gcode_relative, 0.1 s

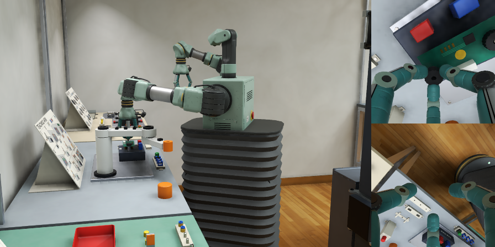R 422 -519 298, 0 1 -100, -69 72 1, 49, tips 0 -33 147, 28 16 146, -28 16 147. L 558 -80 99, 1 0 -100, -48 88 0, 19, tips 0 18 147, 14 -8 146, -16 -8 146. Base. Camera -338 1688 522, 31 -93 -18, -95 -31 -1

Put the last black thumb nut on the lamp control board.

T1 G91 G1 X0.0 Y0.0 Z0.0 A0.0 B0.0 C0.0 S48.8
T2 G91 G1 X0.0 Y-0.2 Z-2.7 A0.0 B0.0 C0.0 S4.4
